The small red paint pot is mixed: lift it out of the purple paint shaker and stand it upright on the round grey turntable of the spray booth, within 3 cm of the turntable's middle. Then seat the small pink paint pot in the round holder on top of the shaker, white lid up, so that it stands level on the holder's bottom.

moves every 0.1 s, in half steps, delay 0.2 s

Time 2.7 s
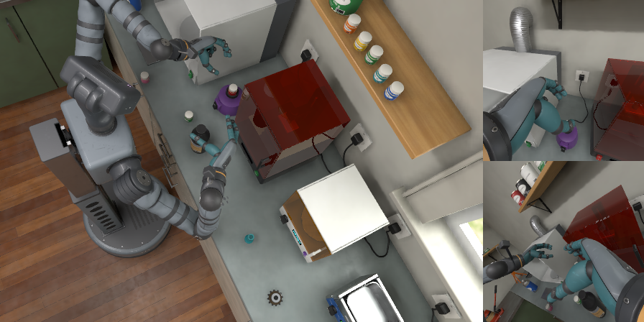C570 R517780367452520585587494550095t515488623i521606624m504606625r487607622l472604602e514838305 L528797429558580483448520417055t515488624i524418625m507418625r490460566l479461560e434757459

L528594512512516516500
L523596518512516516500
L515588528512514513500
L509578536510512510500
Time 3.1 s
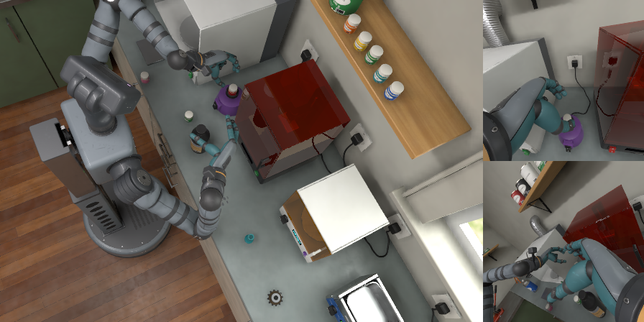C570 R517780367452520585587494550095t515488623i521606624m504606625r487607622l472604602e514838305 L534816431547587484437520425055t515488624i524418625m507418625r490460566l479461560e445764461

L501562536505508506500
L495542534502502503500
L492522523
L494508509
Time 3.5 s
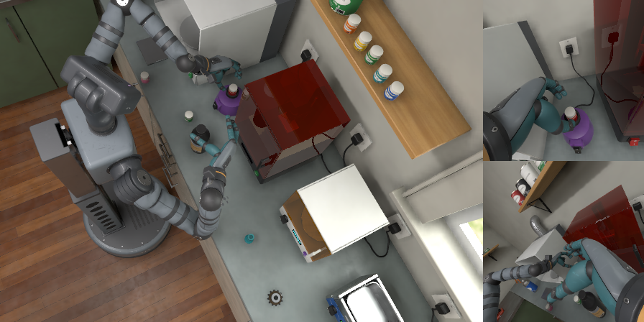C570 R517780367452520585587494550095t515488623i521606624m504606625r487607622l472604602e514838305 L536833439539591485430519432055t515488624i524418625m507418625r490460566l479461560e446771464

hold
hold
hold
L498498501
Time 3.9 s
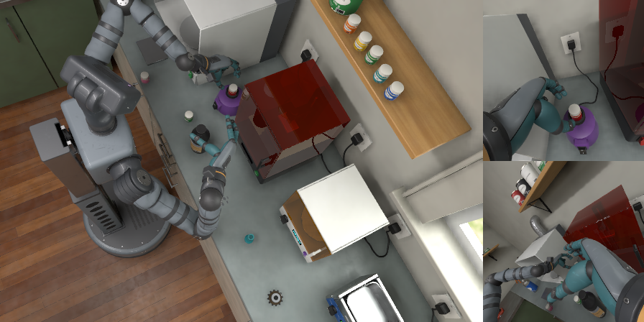C570 R517780367452520585586494550095t515488623i521606624m504606625r487607622l472604602e514838305 L535834440539591486430519431055t515488624i524418625m507418625r490460566l479461560e446771465

hold
L496496501
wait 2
L497500500
Lt500499500i500501500
L505508496t500495500i500505500m500505500
L517520493
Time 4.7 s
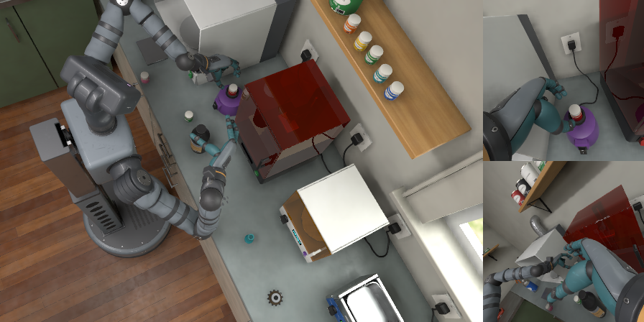C570 R517780367452520585586494550095t515488623i521606624m504606625r487607622l472604602e514838305 L535834440539591486430519431055t515488624i524418625m507418625r490460566l479461560e446771465

L521532492t500495500i500505500m500505500
L517540493i500502500m500501500e532534499
L509540496t501488498i499506499m500505498r500500498l500500498e524538505
L502530499t500498500i500501500m500501500r499500500l500500499e515530504
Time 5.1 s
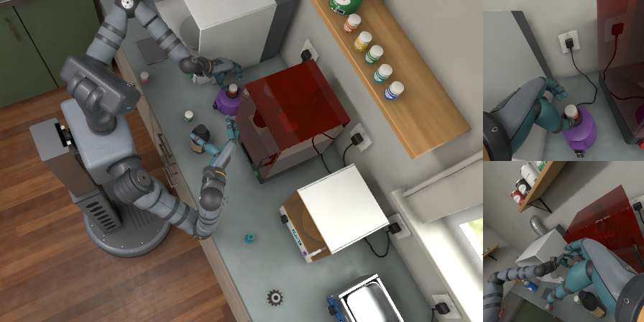C570 R517780367452520585587494550095t515488623i521606624m504606625r487607622l472604602e514838305 L539839439539591486430519431045t515483624i524423625m506423625r490460566l479461560e452775464

L497518500t500492498i500505499m500505499r500500499l500500498
Lt499505501i500498501m500499501r500500501l500500501
hold
L497500500
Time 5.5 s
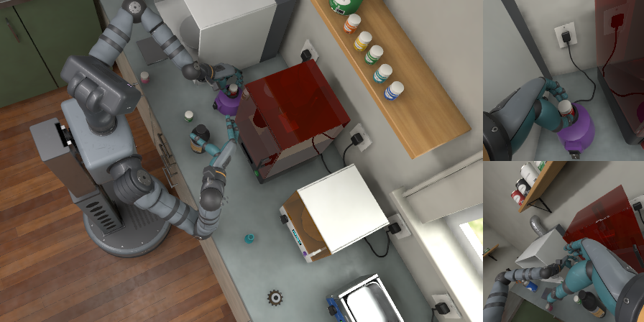C570 R517780367452520585586494550095t515488623i521606624m504606625r487607622l472604602e514838305 L540845439539591486430519431034t515476623i524427625m506426624r490460565l478461558e453779465

Lt500500501i500501500m500500501
Lt500493500i500507500m500506500
Lt500487500i500513500m500512500
Lt500487500i500513500m500513500
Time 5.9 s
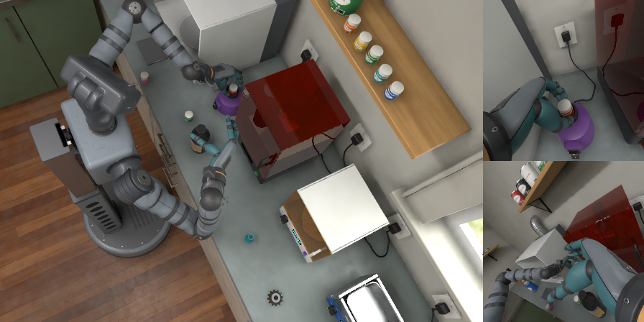C570 R517780367452520585586494550095t515488623i521606624m504606625r487607622l472604602e514838305 L540845439539591486430519431040t515481625i523426626m507425626r490460566l478461560e453779465

Lt500497499i500502499m500501499
Lt501491497i499502498m499501498r500500499l501500499
Lt502484495i499505498m499504497r500500497l501500497
Lt502482495i499507498m500507498
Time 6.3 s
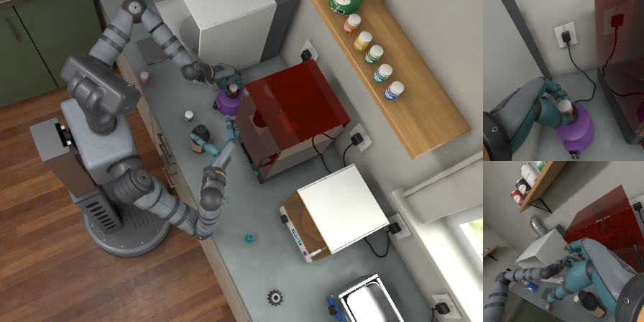C570 R517780367452520585586494550095t515488623i521606624m504606625r487607622l472604602e514838305 L540845439539591486430519431027t515475625i524433626m507432626r490460566l478461560e453779465

Li499510497m500508497r500500497
Lm500509497r500500497l501499498
Ll501499498
Lt502483495i499509498r500500497l501499498
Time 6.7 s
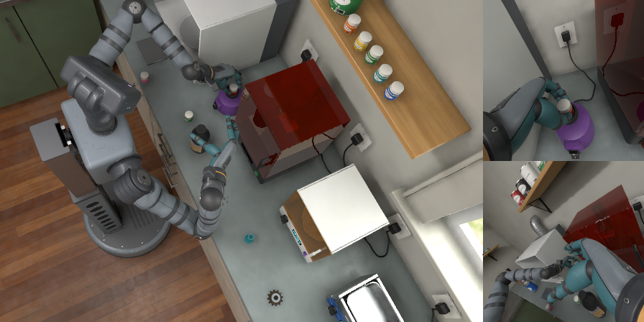C570 R517780367452520585586494550095t515488623i521606624m504606625r487607622l472604602e514838305 L540845439539591486430519431024t515473624i524434625m506432625r490460562l479461556e453779465

Lr500500497l500500498
hold
L498484501r500499497l500500498
L497462500
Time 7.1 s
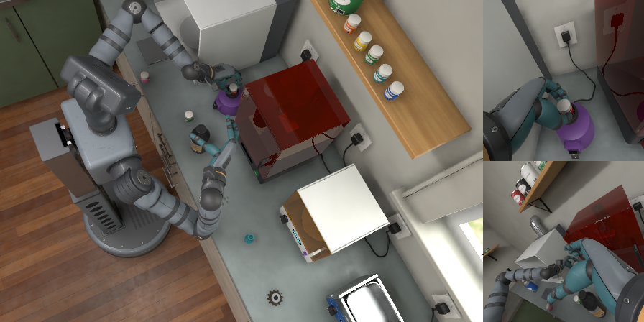C570 R517780367452520585586494550095t515488623i521606624m504606625r487607622l472604602e514838305 L540845439539591486430519431024t515473624i524434625m506432625r490460559l479460553e453779465

L489446495
L479440488r499499499l500499499
L461442474
L442444461
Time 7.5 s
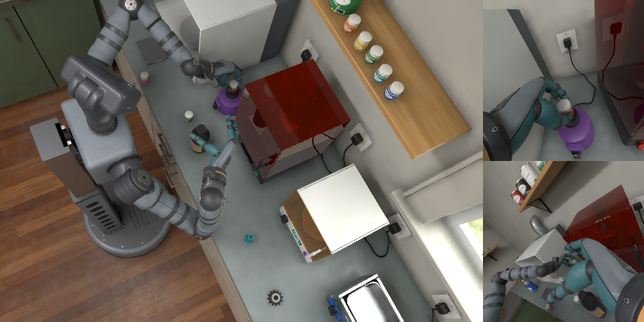C570 R517780367452520585586494550095t515488623i521606624m504606625r487607622l472604602e514838305 L537833437539591486430519431024t515473624i524434625m506432625r490459557l479459552e450773464

L428442458r500498499l500499499
L420440464
L415440478498498501500
L412440494500496503500e425482509
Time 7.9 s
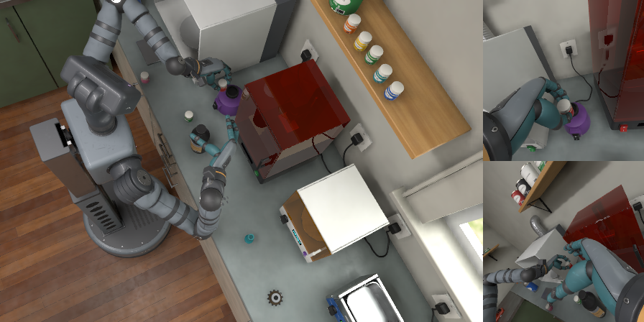C570 R517780367452520585586494550095t515488623i521606624m504606625r487607622l472604602e514838305 L524822429539591486430520431024t515473624i524434625m506432625r490457556l478458551e440765463

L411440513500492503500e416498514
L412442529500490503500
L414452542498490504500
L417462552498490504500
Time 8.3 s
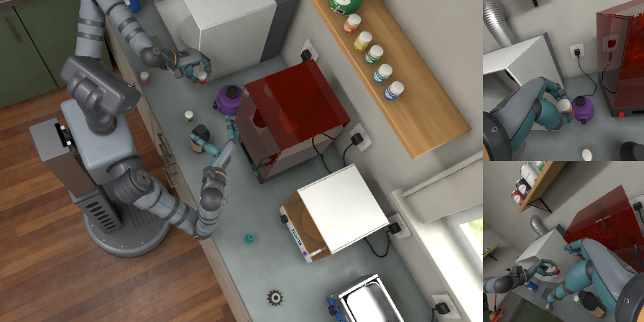C570 R517780367452520585586494550095t515488623i521606624m504606625r487607622l472604602e514839305 L503807432539591488434519427024t515473624i524434625m506432625r490457556l478458551e421763466

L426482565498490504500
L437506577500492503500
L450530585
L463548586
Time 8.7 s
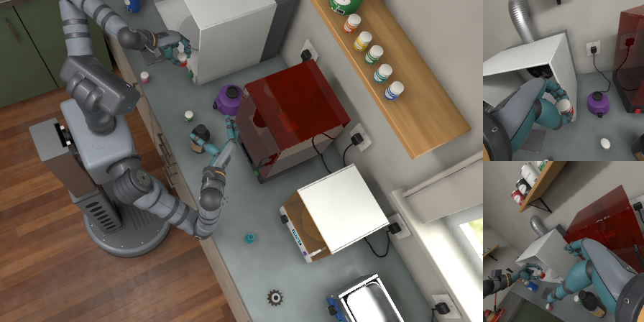C570 R517780367452520585586494550095t515488623i521606624m504606625r487607622l472604602e514838305 L488806447538592489439517423018t516469623i523437624m506433625r490457556l478458551e402778471

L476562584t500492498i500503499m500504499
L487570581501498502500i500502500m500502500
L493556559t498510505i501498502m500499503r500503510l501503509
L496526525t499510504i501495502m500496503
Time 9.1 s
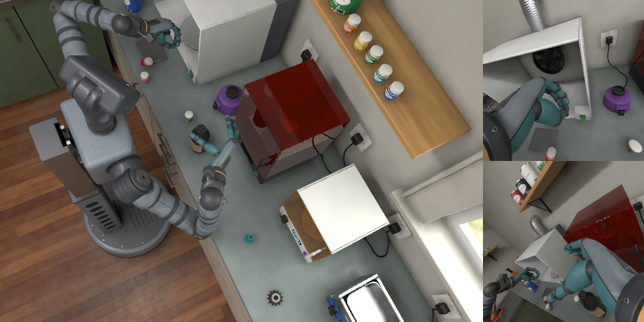C570 R517780368452520585586494550095t515488623i521606624m504606625r487607622l472604602e514838305 L484819465538592489439516422000t516455620i523443623m506441622r490457556l478458551e392804471

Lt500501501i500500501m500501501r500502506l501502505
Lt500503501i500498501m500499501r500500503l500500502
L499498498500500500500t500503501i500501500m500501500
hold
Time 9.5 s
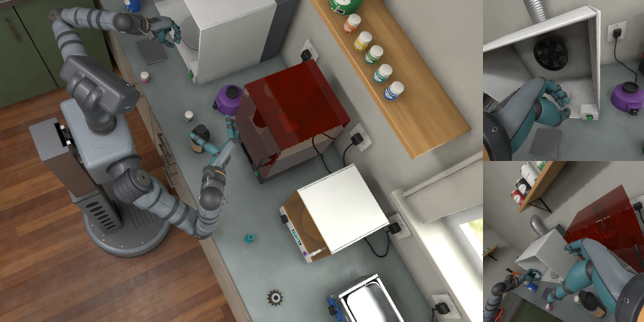C570 R517780368452520585586494550095t515488623i521606624m504606625r487607622l472604602e514838305 L483821467538592490439516422006t516461623i523441625m506440625r490460564l479461558e390808470

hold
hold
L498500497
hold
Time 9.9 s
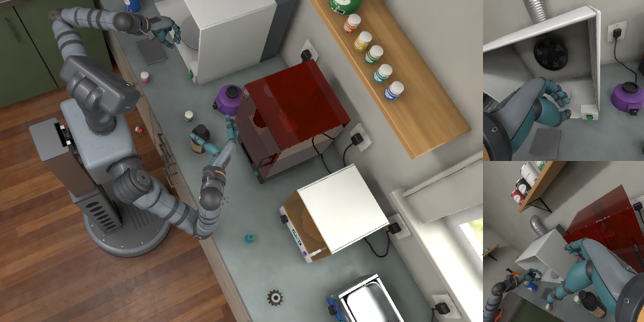C570 R517780368452520585586494550095t515488623i521606624m504606625r487607622l472604602e514838305 L484821467538592489439516422010t515466624i524441625m506440625r490460566l479461559e390808470

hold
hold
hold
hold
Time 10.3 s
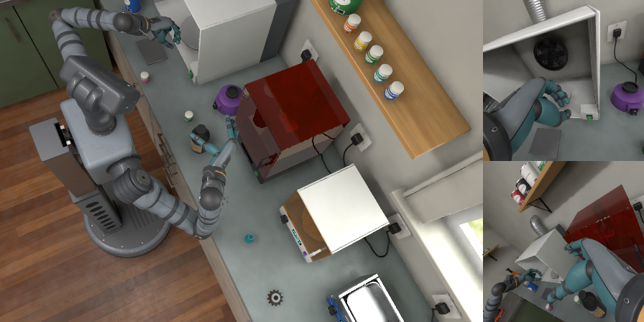C570 R517780368452520585586494550095t515488623i521606624m504606625r487607622l472604602e514838305 L483821467538592489439516422011t515466624i524441625m506440625r490460566l479461559e390808470

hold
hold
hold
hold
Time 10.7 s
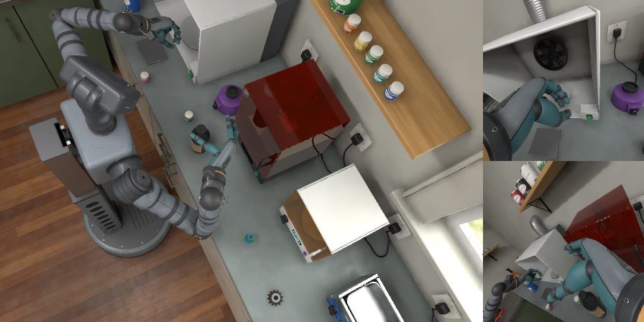C570 R517780368452520585586494550095t515488623i521606624m504606625r487607622l472604602e514838305 L483821467538592489439516422011t515466624i524441625m506440625r490460566l479461559e390808470

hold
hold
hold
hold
